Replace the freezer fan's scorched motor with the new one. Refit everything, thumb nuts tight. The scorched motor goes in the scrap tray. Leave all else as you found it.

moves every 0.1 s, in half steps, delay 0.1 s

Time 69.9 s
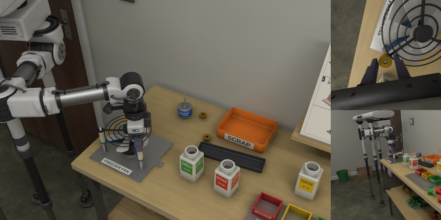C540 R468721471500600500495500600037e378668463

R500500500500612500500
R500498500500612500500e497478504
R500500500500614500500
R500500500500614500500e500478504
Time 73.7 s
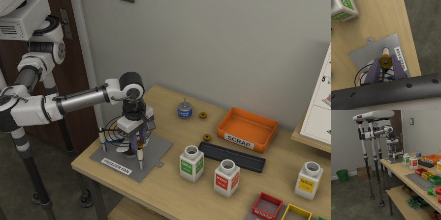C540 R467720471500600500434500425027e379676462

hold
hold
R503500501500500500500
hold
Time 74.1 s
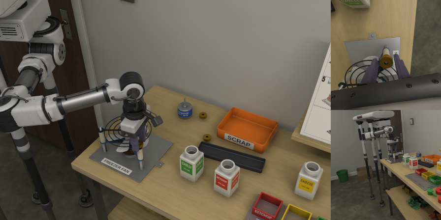C540 R468720471500600500461500408037e379677462

R500500500500508500500
R498500501500548500500
R498500501500590500500e498488501
R499500498500610500500
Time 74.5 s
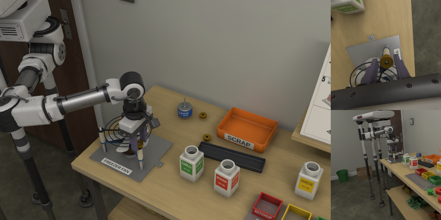C540 R468720471500600500440500420037e379677462

R499500498500614500500e498486501
R500500500500614500500
R500500500500614500500
R500500500500614500500e498488501
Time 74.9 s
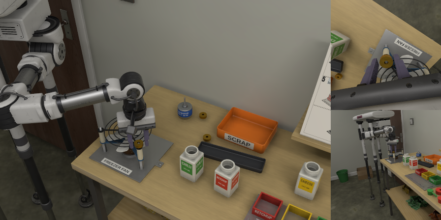C540 R468720471500600500400500493037e378674462

R500500500498614501500
R498500501498614501500e498486501
R500500500500614500500e496484502
R500500500500614500500
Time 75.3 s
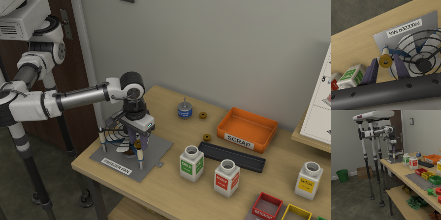C540 R467720471500600500422500563037e378672462

R500500500500614500500e496486502
R500500500500614500500
R500500500500614500500e495480503
R500500500500614500500
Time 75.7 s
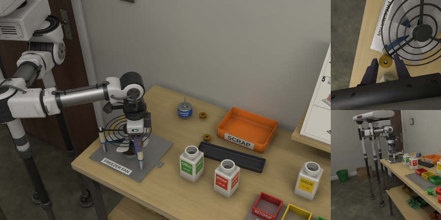C540 R467720471500600500508500600037e378668462

R500500500500614500500e497480504
R500500500499614498500
R499498498500614500500e497480504
R500498500500612500500
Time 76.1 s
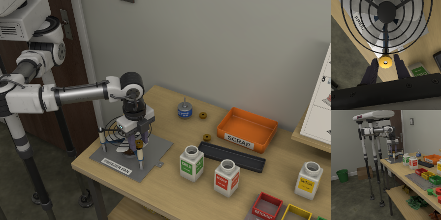C540 R467720471500600500581500559037e377664463

R500500500500612500500e500478504
R500502500500614500500
R499500498500606500463e501474506
R500500500500566500500
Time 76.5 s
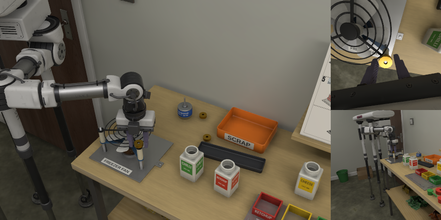C540 R467720471500600500598500479037e377660464

R500498500499524498500
R500500500500504500500
R500500500
hold
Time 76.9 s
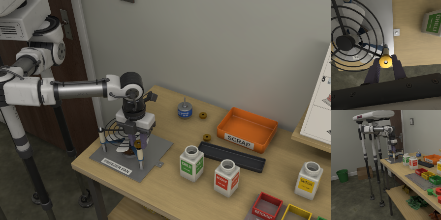C540 R467720471500600500592500460027e377657465

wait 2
R500500500500450500500
R500500500500402500500e500520496
R500500500500384500500
R501500502500382500500e502524495
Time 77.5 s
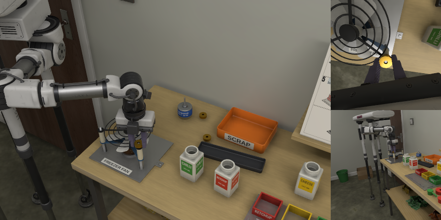C540 R467720471500600500599500484027e377660464

R501498502500382500500
R500498500500382500500e503520496
R500498500500382500500
R500498500500382500500e505516497
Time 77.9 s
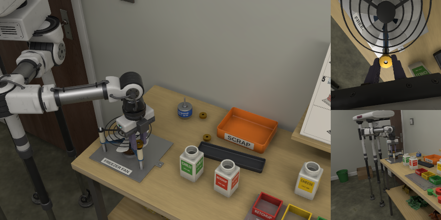C540 R467720471500600500567500574027e377665463

R501498502500382500500
R501498502500384500500e504512498
R501498502500382500500
R500496500500382500500e504514498
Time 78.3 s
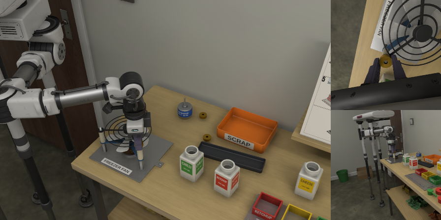C540 R467720471500600500496500600027e378669462

R500496500500382500500
R500496500500382500500e502508499
R501496502500382500500
R501496502500382500500e502508499
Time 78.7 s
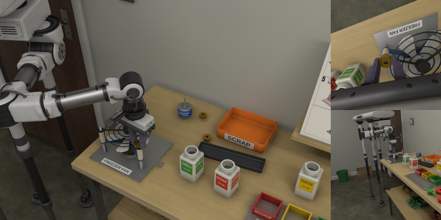C540 R467720471500600500420500560027e378672462

R500496500500382500500
R500496500500382500500e502510499
R500494500500382500500
R501494502500382500500e502506499
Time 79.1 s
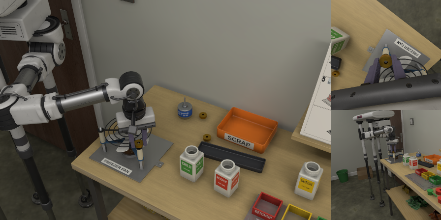C540 R467720471500600500406500466027e378675462

R501494502500384500500
R500498500500392500500e504504500
R502502499500432500500
R500500500500474500500
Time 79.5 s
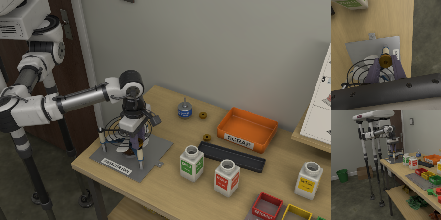C540 R467719471500600500464500407027e379676462

hold
hold
R500476500500504500500
R502454499500512500500e505468502
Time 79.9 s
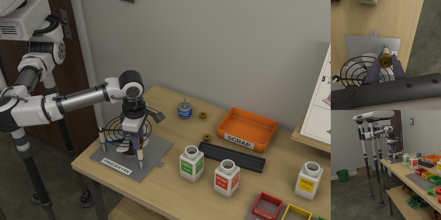C540 R467719471500600500475500403027e379677462

R505454496500536500500e503440505
R509468491500560500500e505442506
R521496483500580500500e512470503
R531526476500592500500e524494500
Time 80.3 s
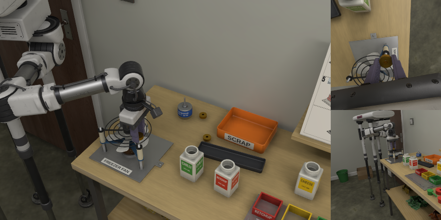C540 R468711470500600500452500413027e379667463

R537544471500602500500e530504499
R538548469497610499500e535510499
R538550469497614499500e533510500
R535552472499614498500e533514500
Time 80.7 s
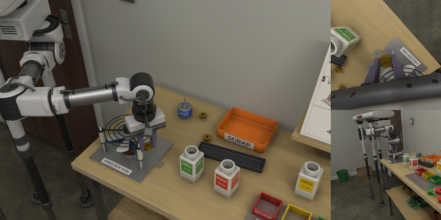C540 R476718464500600500405500470027e386667462

R531556476499614498500e532532498
R525560479500614500500e528542498
R519566484500614500500e520534500
R513566490497612499500e513528500
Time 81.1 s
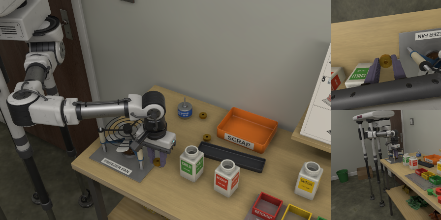C540 R483731459500600500415499553027e393673462

R508560494497596499500e511530499
R504552498500576500500e504528498
R500542500500544500500e504516500
R500530500500514500500
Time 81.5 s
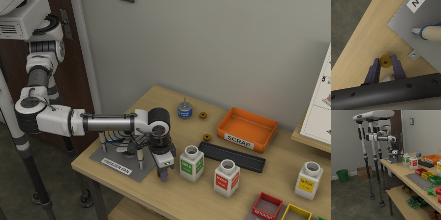C540 R485744457500600500471500596027e395679462

R501512502
hold
hold
R500504500
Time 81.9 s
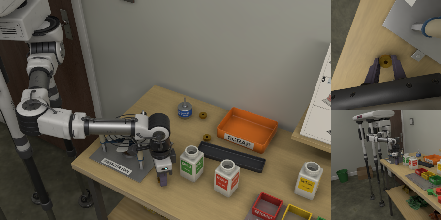C540 R485748457500600500477500597027e395681462

R500504500500500500516
hold
hold
hold
hold
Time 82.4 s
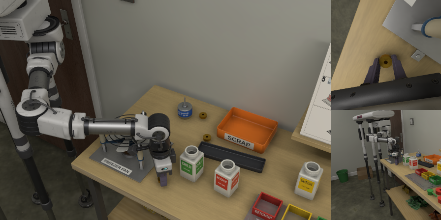C540 R485748457500600500478500597035e395681462

hold
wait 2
R500472500
R498440501500498500500
R494414507500496500500
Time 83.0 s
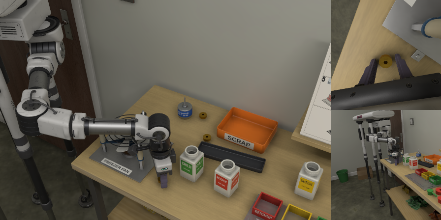C540 R485746457500600500477500597043e395680462

R488400512500490500500e487446502
R477398526500482500500e477444502
R467406542500472500500e466450503
R452426558503462501500
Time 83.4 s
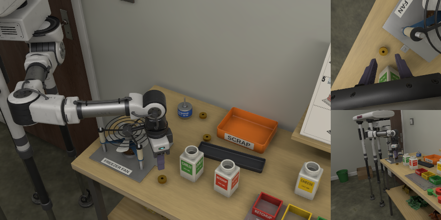C540 R482726460500600499470501595043e392670462

R440446570503454501500
R434466580501448502500
R431482584501444502500e444494502
R432494581503446501500e446500503
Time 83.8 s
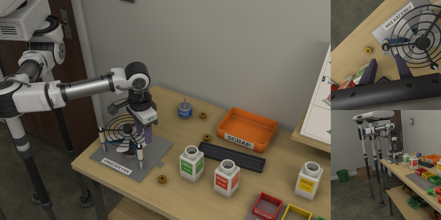C540 R472714473500600500444500583043e381665463

R439502573502452499500
R460520550503466501500
R480534527501482502500
R492542511
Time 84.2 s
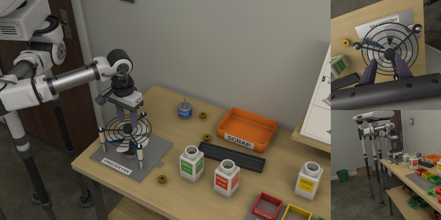C540 R458714490500600500417500555043e372666463

R497540504502498499460
R498524501502500499460
R500508500500500500460
hold
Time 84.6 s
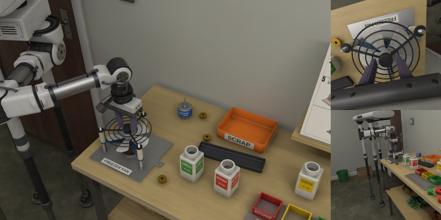C540 R456721491500600500415500552043e371671463

R500500500500500500465
hold
hold
hold
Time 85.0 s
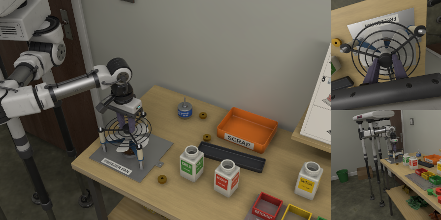C540 R456721491500600500415500553030e371671463

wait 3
R500478500e504482503
R500458500e502472504
R500448500e502472504
R503448505500496500500e508476503
R509460524500490500500e521478501
